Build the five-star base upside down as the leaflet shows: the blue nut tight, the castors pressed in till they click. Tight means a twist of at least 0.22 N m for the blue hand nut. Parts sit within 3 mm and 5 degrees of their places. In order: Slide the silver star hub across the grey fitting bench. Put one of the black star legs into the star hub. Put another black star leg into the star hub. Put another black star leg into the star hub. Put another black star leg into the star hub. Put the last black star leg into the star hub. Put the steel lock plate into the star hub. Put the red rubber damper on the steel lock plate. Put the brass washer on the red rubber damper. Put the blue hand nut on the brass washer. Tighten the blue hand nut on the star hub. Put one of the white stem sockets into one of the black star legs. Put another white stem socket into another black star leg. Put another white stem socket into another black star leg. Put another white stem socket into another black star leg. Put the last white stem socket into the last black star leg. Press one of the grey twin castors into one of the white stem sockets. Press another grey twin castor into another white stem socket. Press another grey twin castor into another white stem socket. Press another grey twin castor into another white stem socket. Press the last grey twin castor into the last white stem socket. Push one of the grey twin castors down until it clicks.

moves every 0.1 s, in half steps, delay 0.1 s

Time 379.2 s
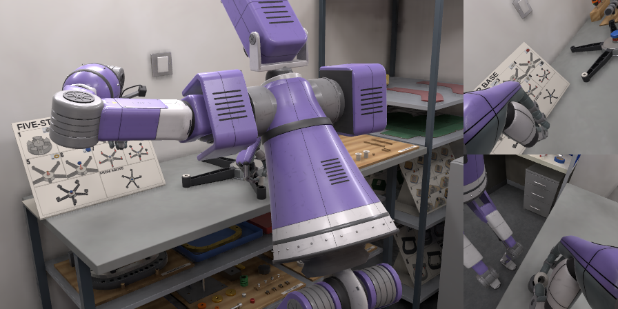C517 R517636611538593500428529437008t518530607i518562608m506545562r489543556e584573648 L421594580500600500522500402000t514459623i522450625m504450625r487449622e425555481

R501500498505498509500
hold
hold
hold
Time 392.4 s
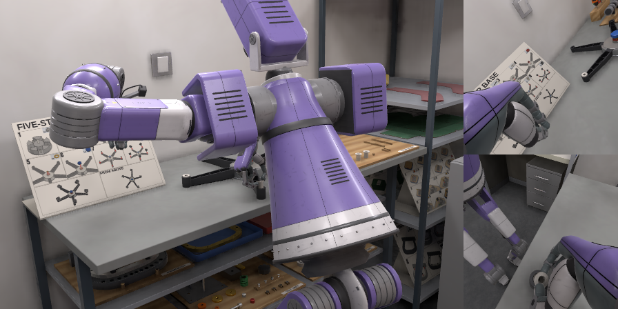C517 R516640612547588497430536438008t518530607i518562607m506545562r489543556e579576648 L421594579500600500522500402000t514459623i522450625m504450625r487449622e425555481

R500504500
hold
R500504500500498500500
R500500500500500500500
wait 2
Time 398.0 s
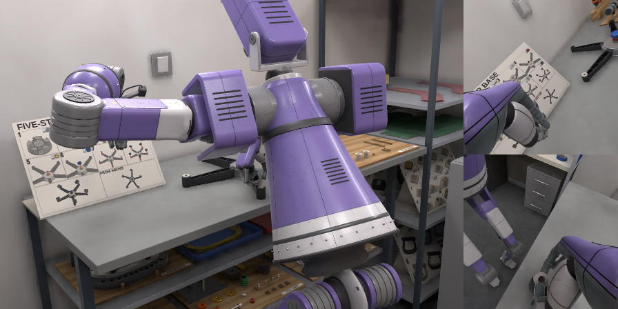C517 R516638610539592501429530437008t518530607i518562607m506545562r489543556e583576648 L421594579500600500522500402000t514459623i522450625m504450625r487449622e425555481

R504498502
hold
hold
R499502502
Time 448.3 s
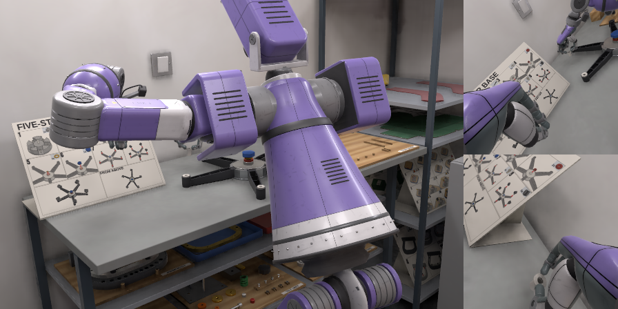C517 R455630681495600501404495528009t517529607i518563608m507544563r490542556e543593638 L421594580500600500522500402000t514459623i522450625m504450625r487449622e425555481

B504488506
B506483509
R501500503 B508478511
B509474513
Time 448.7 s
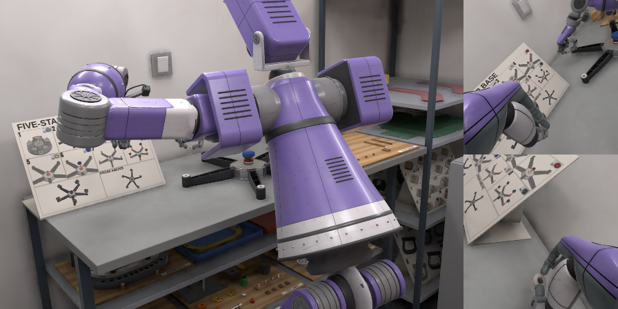C517 R456630683495600501404495527009t517529607i518563608m507544563r490542556e545593641 L423594581500600500523500403000t514459623i522450625m504450625r487449622e429555483

B510470515
B512468517
B513465518
B513464519
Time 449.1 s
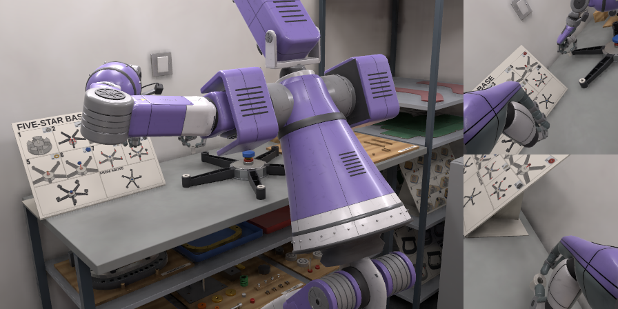C517 R458630688495600501403495522009t517529607i518563608m507544563r490542556e549593650 L430594585500600500528500404000t514459623i522450625m504450625r487449622e440555487

B514462520
B514461520
B513462519
B513463519
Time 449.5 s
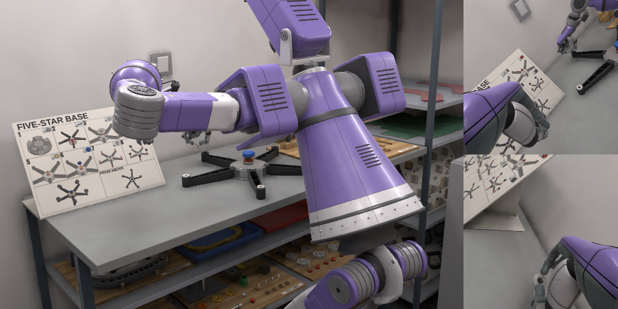C517 R461630696495600501402495517009t517529607i518563608m507544563r490542556e553593663 L439594591500600500533500406000t514459623i522450625m504450625r487449622e454555494

B513465518
B512466517
B511469516
B510473514
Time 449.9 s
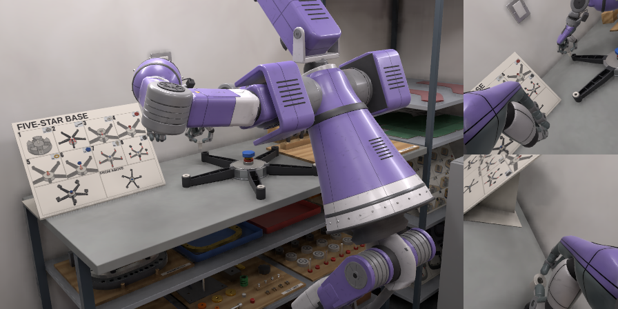C517 R463630703495600501401495512009t517529607i518563608m507544563r490542556e557593675 L446594598500600500538500407000t514459623i522450625m504450625r487449622e467555501

B508477512
B507481510
B505486508
B503491505
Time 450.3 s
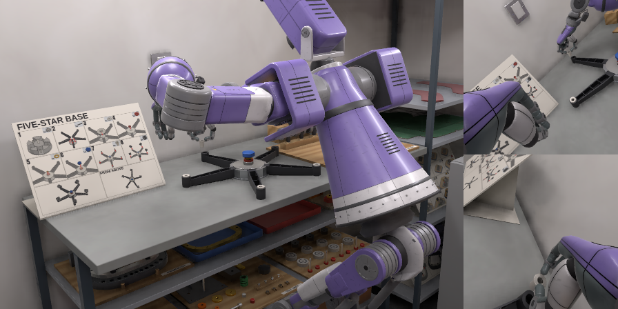C517 R464630708495600500400495508009t517529607i518563608m507544563r490542556e560593684 L452594602500600500541500409000t514459623i522450625m504450625r487449622e476555507

B501495502
hold
hold
hold
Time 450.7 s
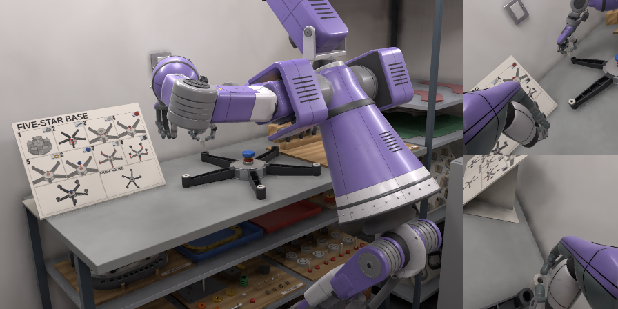C517 R465630709495600500400495507009t517529607i518563608m507544563r490542556e560593686 L453594603500600500542500409000t514459623i522450625m504450625r487449622e478555508

hold
hold
R502502501
R504504502t498503498i501494497m500501499r500501500
R506508502
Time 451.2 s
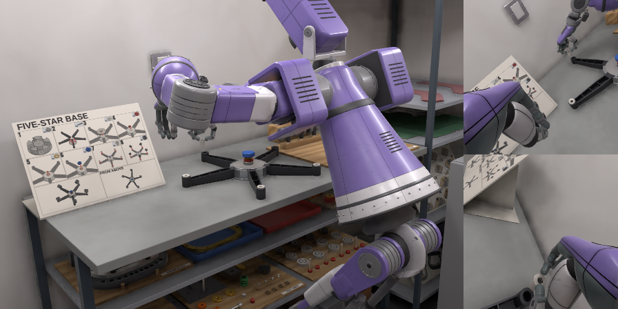C517 R465631709495600500400495507009t517529607i518563608m507544563r490542556e560593686 L453594603500600500542500409000t514459623i522450625m504450625r487449622e478555508

R506510502
R504510502
R504510502
R504510502
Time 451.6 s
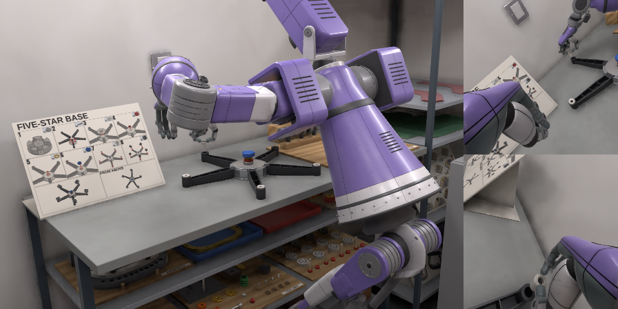C517 R466632710495600500400495507010t515529607i518563608m507545562r490543556e561594686 L453594603500600500542500409000t514459623i522450625m504450625r487449622e478555508

R504510502
R503508503
R503508503
R504510502501502498500
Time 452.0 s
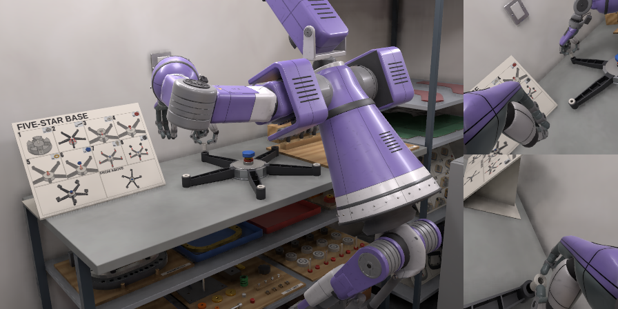C517 R467634710495600500400495507010t515529607i518563608m507545562r490543556e562595686 L453594603500600500542500409000t514459623i522450625m504450625r487449622e478555508

R502512501
R500512500500500500500
R498510499
R500510500t501503498
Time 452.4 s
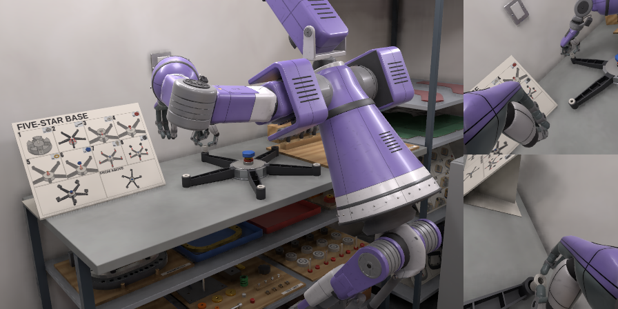C517 R467637711496600501400496507010t515529607i518563608m507545562r490543556e562596686 L453594603500600500542500409000t514459623i522450625m504450625r487449622e478555508

R500512500
R502516501
R502518501
R503520503
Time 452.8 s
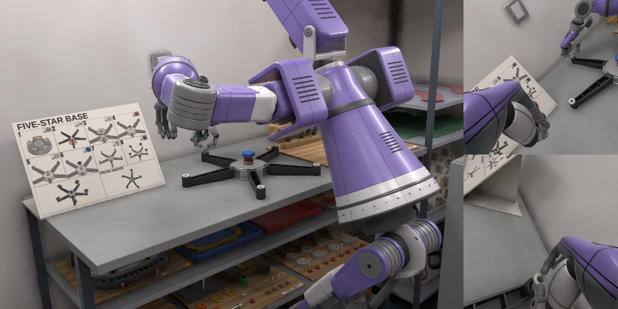C517 R467638710495600501400495507009t517530606i518563608m507545562r490543556e562597685 L453594603500600500542500409000t514459623i522450625m504450625r487449622e478555508

R501500503
hold
hold
hold
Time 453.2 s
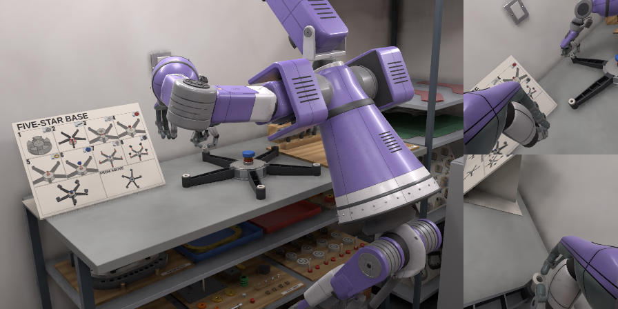C517 R467638711496600501400496507008t516530606i518562608m507545562r490543556e562597685 L453594603500600500542500409000t514459623i522450625m504450625r487449622e478555508

hold
hold
R502490501t500501499
R502480501t501499500i501496498m500499502r500499501
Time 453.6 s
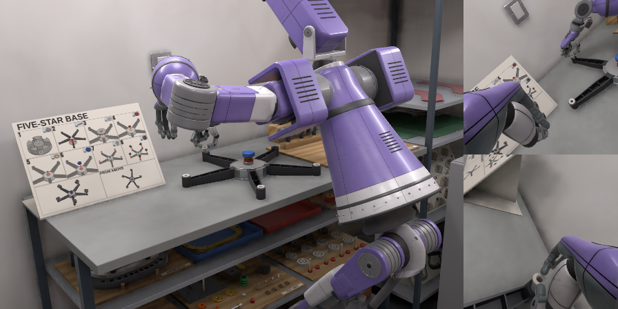C517 R467638710496600501400496507009t516530606i518562608m507545562r490543556e562597685 L453594603500600500542500409000t514459623i522450625m504450625r487449622e478555508

R502476501m500499503r500499503
R500480500t500499500m500499504
Ri500498499r500499503
R500496500
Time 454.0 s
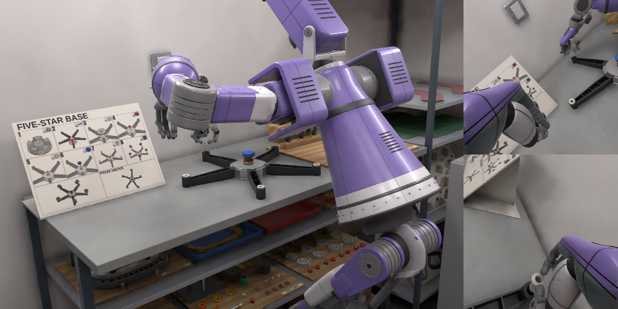C517 R467634711496600501400496507009t517528607i518561607m507544566r490542558e562595686 L453594603500600500542500409000t514459623i522450625m504450625r487449622e478555508

R500500500t500502499i500497499m500500501
hold
R500500500498500499500
R501502503492500503500
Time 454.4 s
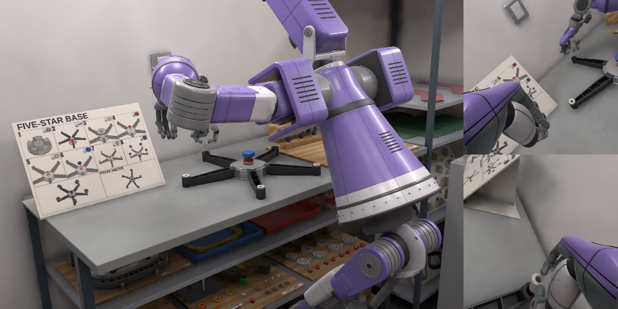C517 R467634711496600500400496507008t517529606i518561608m507544567r490541560e562595686 L453594603500600500542500409000t514459623i522450625m504450625r487449622e478555508

R502504505486500507500
R501508507483500510500
R501508507483500510500
R501510507483500510500
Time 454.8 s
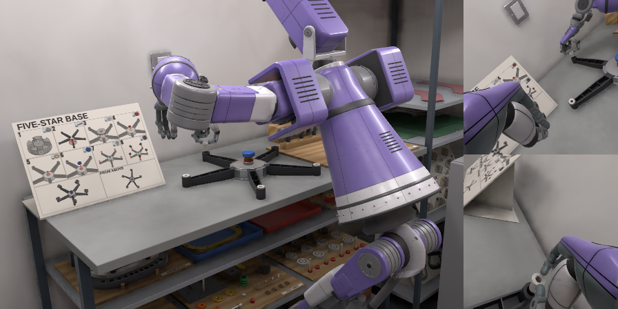C517 R467634711491599490401491508008t517529606i518562608m507544567r490541560e562596686 L453594603500600500542500409000t514459623i522450625m504450625r487449622e478555508

R502508505483500508500
R501504503489500506500
hold
hold
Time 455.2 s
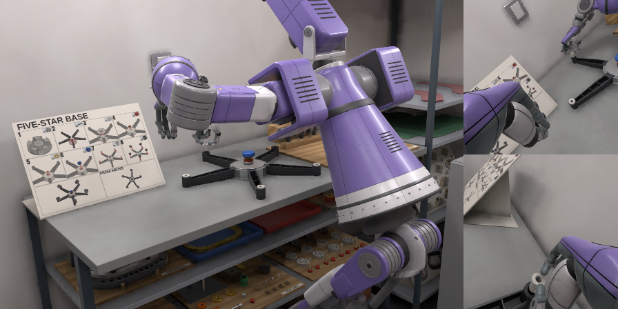C517 R467636712486597481401487509008t517529606i518562608m507544567r490541560e562596686 L453594603500600500542500409000t514459623i522450625m504450625r487449622e478555508

hold
R500502500502500505500
R502504501503500512500
R502506501
R502508501500500504500
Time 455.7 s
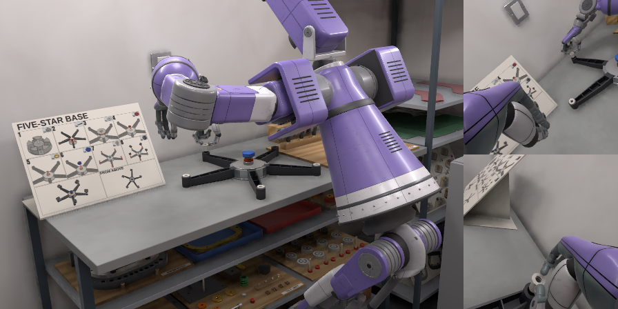C517 R467636712481597482402482509008t517529606i518562608m507544567r490541560e564598686 L453594603500600500542500409000t514459623i522450625m504450625r487449622e478555508

R498506499
R500510500
R500508500
R500510500
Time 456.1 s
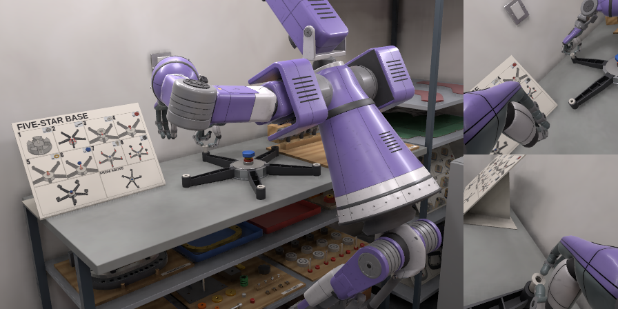C517 R467638712480596482402481509008t517529606i518562608m507544567r490541560e565600685 L453594603500600500542500409000t514459623i522450625m504450625r487449622e478555508

R500510500
R500512500
R500512500
R500512500
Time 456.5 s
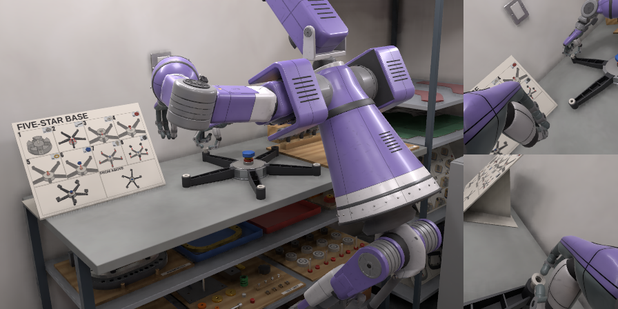C517 R467640712480596482402481509008t517529606i518562608m507544567r490541560e565600685 L453594603500600500542500409000t514459623i522450625m504450625r487449622e478555508

R500512500
R500510500
hold
hold
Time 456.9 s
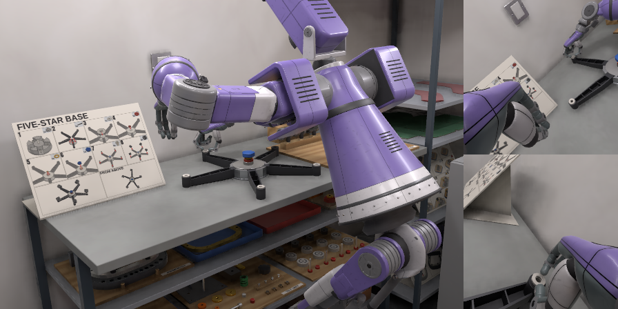C517 R467642712480596482402481509008t517529606i518562608m507544567r490541560e564601684 L453594603500600500542500409000t514459623i522450625m504450625r487449622e478555508

Ri500498499m500500501
Ri500499500m500500501
Rt500499500i500501500m500500499
Rt500498500i500501500m500500499
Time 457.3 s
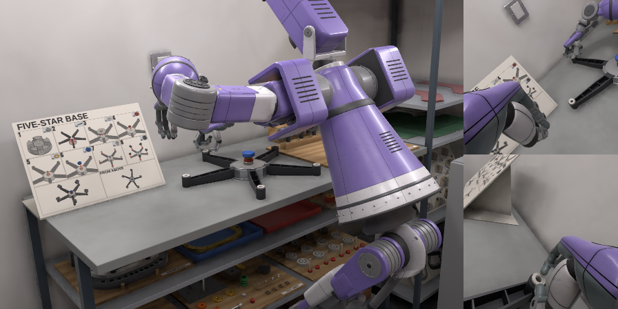C517 R467642712480596482402481509008t517530606i518562609m507544568r490541560e564601684 L453594603500600500542500409000t514459623i522450625m504450625r487449622e478555508

Rt500497501i500502500
Rt500497501i500503500
Rt499494501i499507499m500500501r500500501
R500502500t499491502i499508499m500500504r500499503
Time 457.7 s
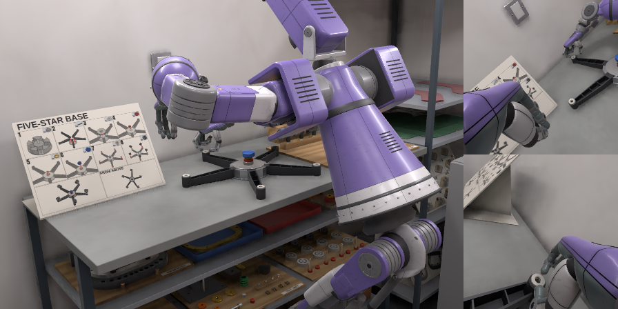C517 R467642712480596482402481509012t517527606i518565608m507544567r490541560e564601684 L453594603500600500542500409000t514459623i522450625m504450625r487449622e478555508

Rt499493500m500500505r500499504
Rt501499499m500500505r500499504
R500498500t501502499r500500503
R500488500m500500502
